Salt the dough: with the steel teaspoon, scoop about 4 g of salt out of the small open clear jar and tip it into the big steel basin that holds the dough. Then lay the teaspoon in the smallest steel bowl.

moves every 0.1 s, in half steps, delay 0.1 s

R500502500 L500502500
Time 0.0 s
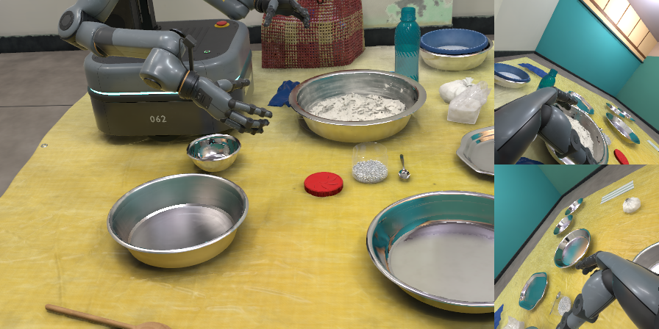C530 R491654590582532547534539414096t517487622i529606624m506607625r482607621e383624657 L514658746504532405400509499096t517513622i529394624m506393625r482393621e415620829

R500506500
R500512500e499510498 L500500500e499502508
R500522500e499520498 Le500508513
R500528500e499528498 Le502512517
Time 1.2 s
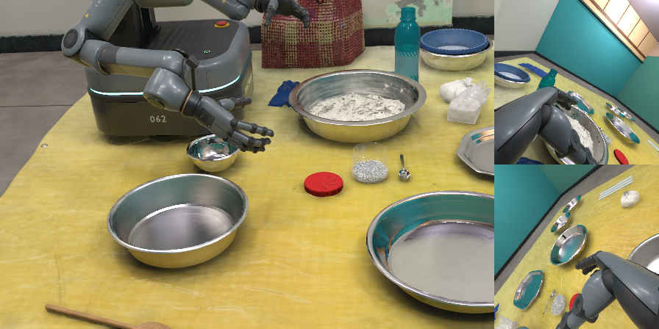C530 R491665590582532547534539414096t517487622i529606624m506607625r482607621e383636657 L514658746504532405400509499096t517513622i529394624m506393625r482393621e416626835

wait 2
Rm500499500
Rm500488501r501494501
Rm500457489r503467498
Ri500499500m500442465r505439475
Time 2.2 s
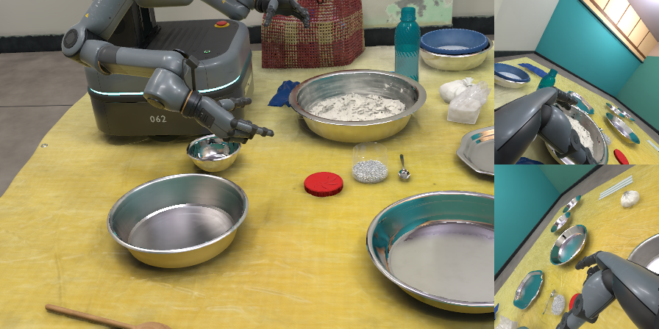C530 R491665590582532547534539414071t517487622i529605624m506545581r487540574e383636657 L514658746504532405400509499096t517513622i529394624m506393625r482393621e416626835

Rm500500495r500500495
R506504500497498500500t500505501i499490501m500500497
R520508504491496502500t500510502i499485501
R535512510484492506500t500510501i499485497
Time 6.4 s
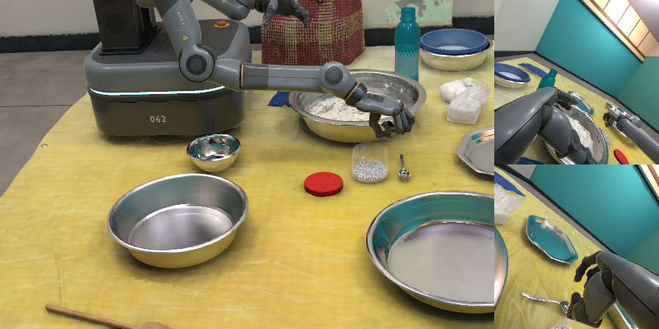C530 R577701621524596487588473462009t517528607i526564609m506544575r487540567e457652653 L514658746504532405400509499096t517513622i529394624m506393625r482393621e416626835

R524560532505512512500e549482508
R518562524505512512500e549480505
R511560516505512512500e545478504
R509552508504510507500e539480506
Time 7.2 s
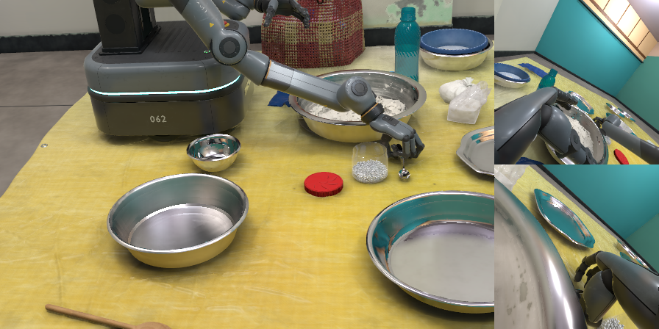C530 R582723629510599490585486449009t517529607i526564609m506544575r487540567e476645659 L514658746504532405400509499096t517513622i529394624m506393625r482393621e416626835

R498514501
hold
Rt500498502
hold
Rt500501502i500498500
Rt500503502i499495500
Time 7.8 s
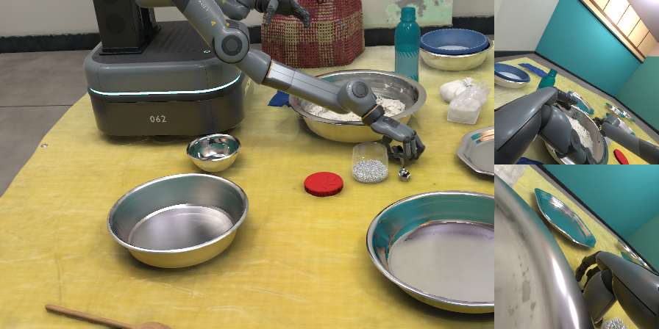C530 R583723629510599490585486449009t517529606i526564609m506544575r487540567e476645659 L514658746504532405400509499096t517513622i529394624m506393625r482393621e416626835

hold
Rt500502501i499495500
Rt500501501i499495500
Ri499495500
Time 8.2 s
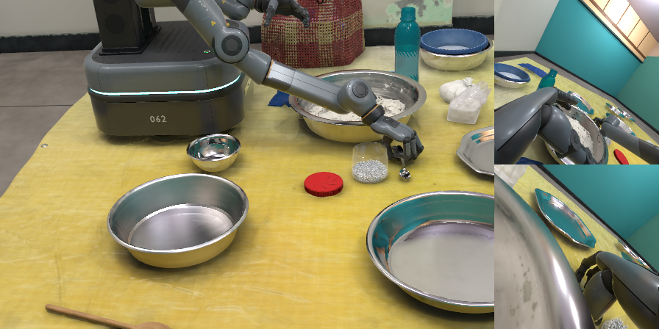C530 R583723630510599490585486449002t517533606i525559609m506544575r487540567e476645659 L514658746504532405400509499096t517513622i529394624m506393625r482393621e416626835

Rt500501502i499495500
Rt500502502i499495500
Rt500503502
Rt500500501i500499500
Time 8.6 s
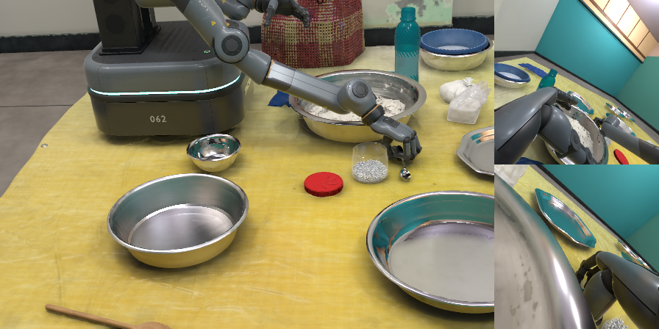C530 R583723630511599490585486449000t517535606i524553609m506544575r487540567e476645659 L514658746504532405400509499096t517513622i529394624m506393625r482393621e416626835

Rt501500500i500498498m500500499r500500499
Rt501501500i500497498m500500497r500500497
hold
Rm500500497r500500497
R496510498m500500497r500500497
R496504498
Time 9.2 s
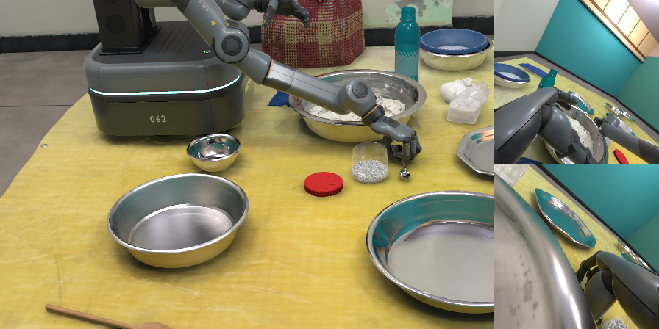C530 R583723630511599490585486449000t517535606i524553609m506544571r487540563e476645659 L514658746504532405400509499096t517513622i529394624m506393625r482393621e416626835

R496494498m500500497r500501498
R499482498
R502472499
R500462500t501503499i500496498r500501499
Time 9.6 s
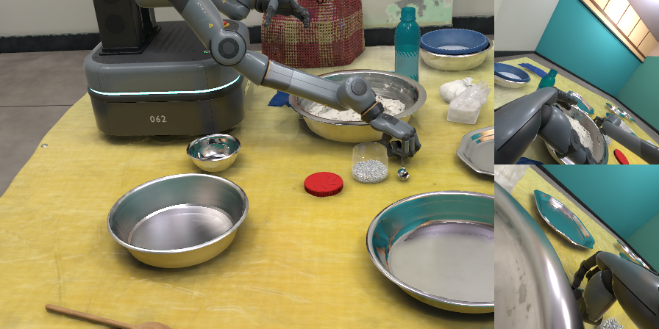C530 R582720629510599490585486449000t517535607i524552609m506544568r487541561e474646658 L514658746504532405400509499096t517513622i529394624m506393625r482393621e416626835

R500452500
R500452500
R500458500
R500478500
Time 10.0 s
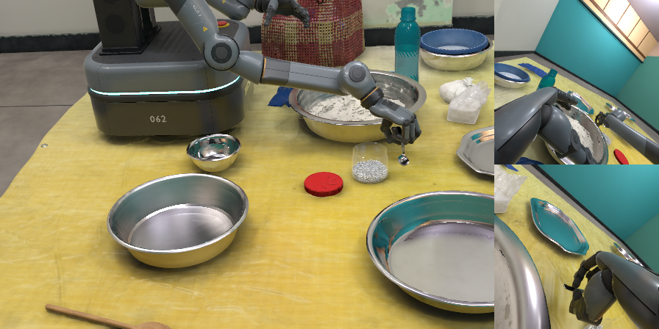C530 R582710629511599490585486449000t517535607i524552610m506544568r487542560e470648657 L514658746504532405400509499096t517513622i529394624m506393625r482393621e416626835

R500494500
hold
hold
R504492499506504498500i500495497
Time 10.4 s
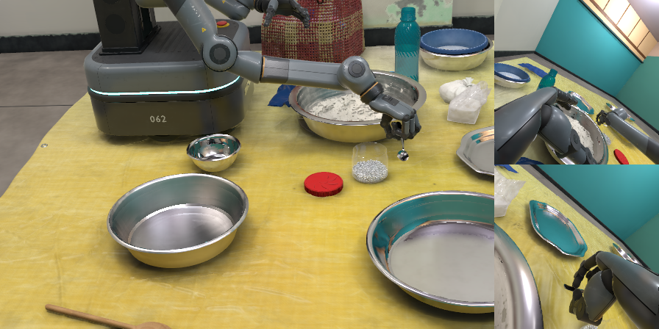C530 R582708629510599490585486449000t517535607i524552610m506544568r487542560e469648656 L514658746504532405400509499096t517513622i529394624m506393625r482393621e416626835

R507478499510510494500m500500501r500499501
R507462499515516490500
R506454498520522486500
R502450496523524483500m500500501r500500501e484506493
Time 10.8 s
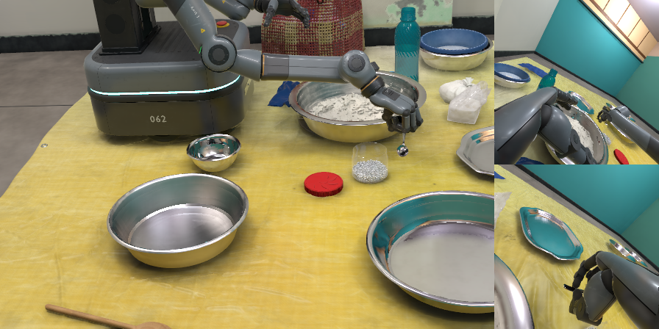C530 R584701630516599498579486440000t517535607i524552610m506544569r487541561e468649657 L514658746504532405400509499096t517513622i529394624m506393625r482393621e416626835

R499452496523522483500e481504484
R496454495523522483500m500500501e482506494
R493458495523522483500e483508504
R489462496523522483500e480508501
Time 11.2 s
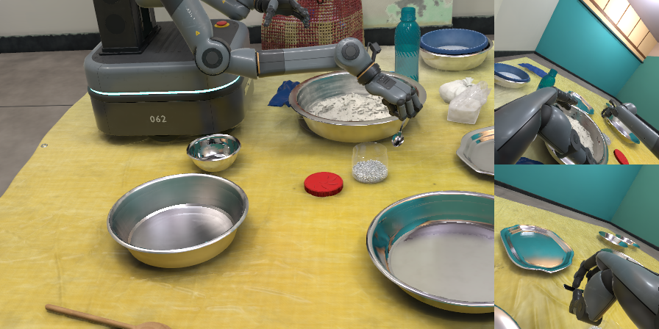C530 R584690629530595511565488425000t517535607i524552610m506544570r487541562e465650656 L514658746504532405400509499096t517513622i529394624m506393625r482393621e416626835

R486464496521524485500e476508494
R483470496521524485500e475510498
R480474496523522483500e473510499
R479478494523522483500e471508496
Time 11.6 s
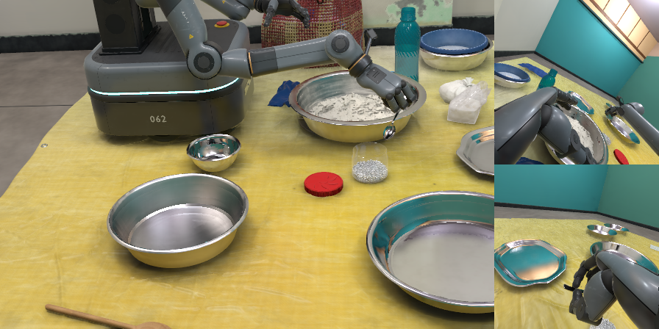C530 R581682629544587520549495413000t517535607i524552610m506544570r487541562e460652656 L514658746504532405400509499096t517513622i529394624m506393625r482393621e416626835

R477484491521522485500e471508503
R479490494518518487500e477508507
R486494496513512491500e483506502
R493498498506506495500e492502497
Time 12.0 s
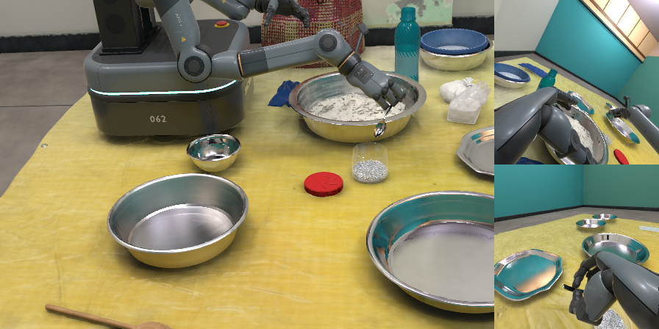C530 R577678628557578525536504407000t517535607i524552610m506544570r487541562e453654656 L514658746504532405400509499096t517513622i529394624m506393625r482393621e416626835

hold
hold
R500504500
R497504500
R489514502506502498500e482502492
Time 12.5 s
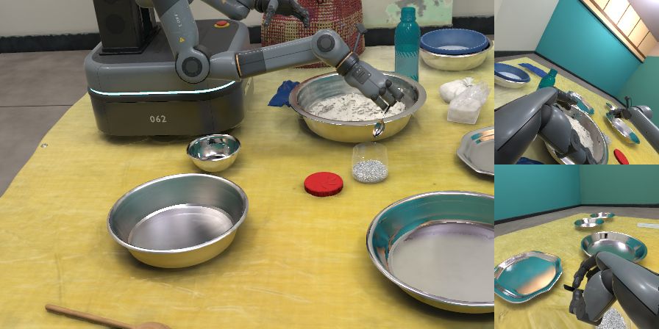C530 R576678627558577525534505406000t517535607i524552610m506544570r487541562e452654656 L514658746504532405400509499096t517513622i529394624m506393625r482393621e416626835

R480528504512504492500e467504486
R479544497518504487500e465506496
R482556489521504485500e470506508
R485556486518504484500e475504508
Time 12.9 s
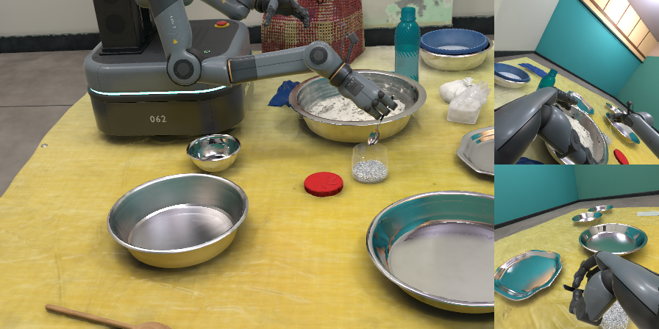C530 R572684627564570531532512406000t517535607i524552610m506544570r487541562e446655655 L514658746504532405400509499096t517513622i529394624m506393625r482393621e416626835

R487550488514502485500
R488544489511500488500
R491540492508500491500
R492532494505500493500
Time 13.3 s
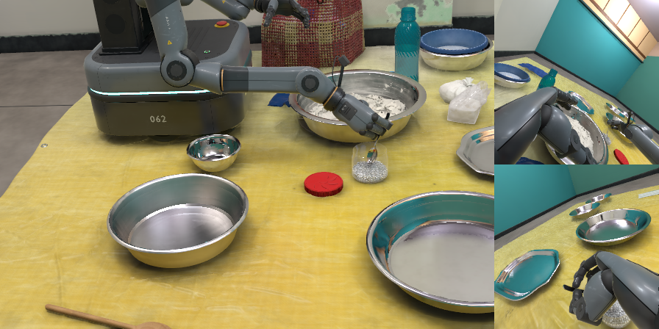C530 R570694625571560537533518407000t517535607i524552610m506544570r487541562e442656656 L514658746504532405400509499096t517513622i529394624m506393625r482393621e416626835

R495526494503500495500
R495520494498500501500
R496518495494500508500
R497514497489500512500
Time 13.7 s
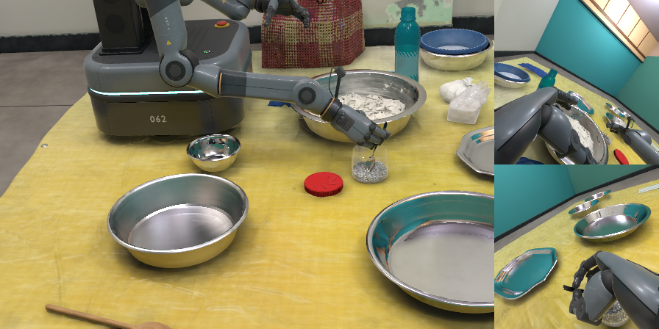C530 R569700624572559538533519408000t517535607i524552610m506544570r487541562e442656657 L514658746504532405400509499096t517513622i529394624m506393625r482393621e416626835

R497514497488500513500
R496514495488500513500
R495512497488502513500
R495510497488502513500
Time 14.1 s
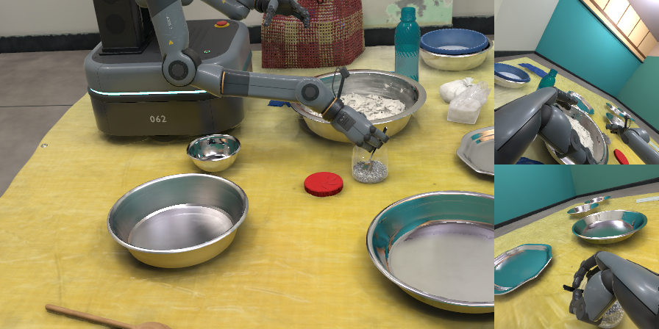C530 R568702623565569532532513406000t517535607i524552610m506544570r487541562e443656658 L514658746504532405400509499096t517513622i529394624m506393625r482393621e416626835

R497508497489500512500
R503502500491500511500e507496486
R505496503491500511500
R504488505494500508500
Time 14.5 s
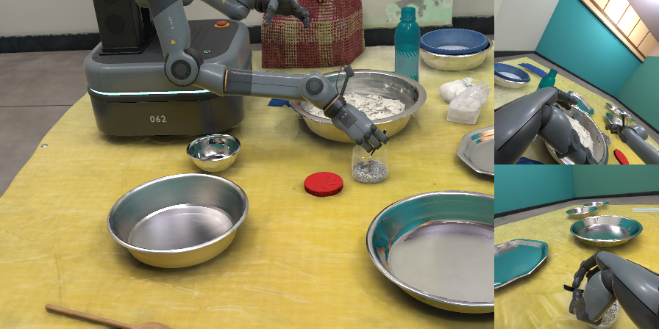C530 R567703622559576525530508405000t517535607i524552610m506544570r487541562e445656657 L514658746504532405400509499096t517513622i529394624m506393625r482393621e416626835

R505482506
R505478506497498503500
R505480506495500504500e504498489
R511482509492500509500e513496491
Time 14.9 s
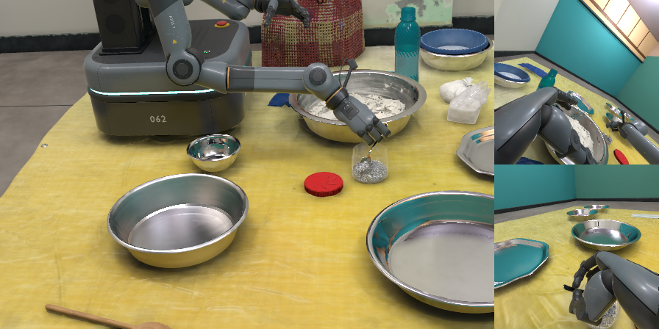C530 R568699623556579523530506405000t517535607i524552610m506544570r487541562e446656657 L514658746504532405400509499096t517513622i529394624m506393625r482393621e416626835

R515486511487500516500
R517490514481500521500
R516494515478500524500
R516492515475500526500
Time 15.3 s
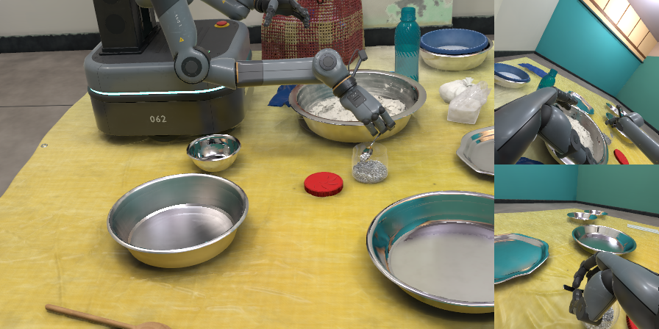C530 R571696626546588514530499405000t517535607i524552610m506544570r487541562e451655656 L514658746504532405400509499096t517513622i529394624m506393625r482393621e416626835

R513492512477500528500
R512496511477500528500
R509500511475500526500e544482494
R507506508478500524500e538482492
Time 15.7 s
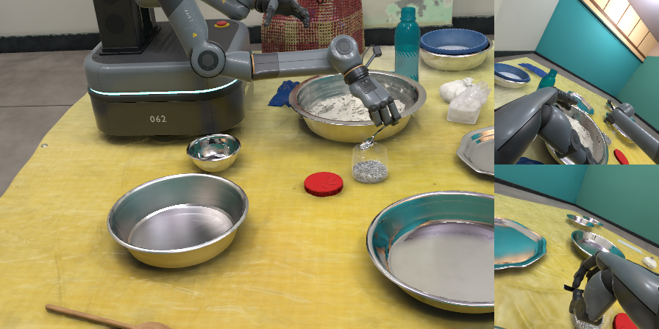C530 R573695628526596496531488406000t517535607i524552610m506544570r487541562e461652657 L514658746504532405400509499096t517513622i529394624m506393625r482393621e416626835

R505510503483500520500t500503499i500496497
R504506502489500512500
R501502502
hold
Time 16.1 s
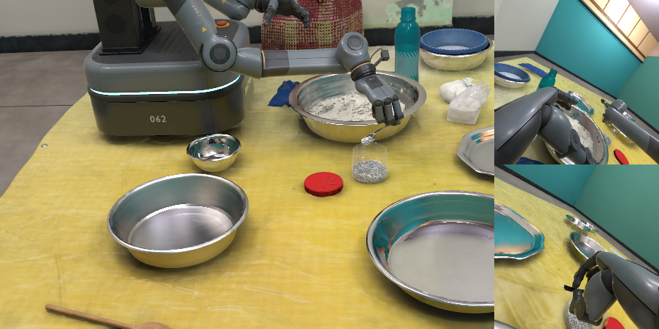C530 R573695628515598485533481407000t517535607i524552610m506544570r487541562e468649656 L514658746504532405400509499096t517513622i529394624m506393625r482393621e416626835

hold
hold
hold
hold
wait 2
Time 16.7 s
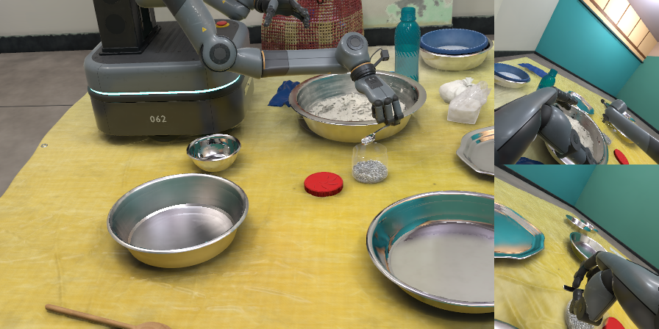C530 R573696628515598485533481407000t517535607i524552610m506544570r487541562e468649656 L514658746504532405400509499096t517513622i529394624m506393625r482393621e416626835

hold
R500500513498498501500
R501498528497496503500
R501496544497494503500e502502509
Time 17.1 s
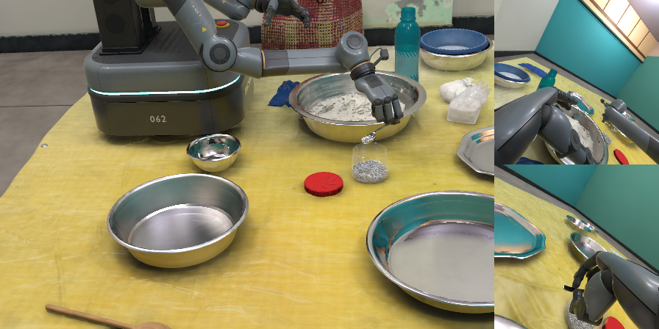C530 R573695630514598485534481408000t517535607i524552610m506544570r487541562e468649657 L514658746504532405400509499096t517513622i529394624m506393625r482393621e416626835

R503496558497494505500e506498500
R503496574495492507500e511494501
R502496585492490507500e515494505
R502498588492490507500e521490509
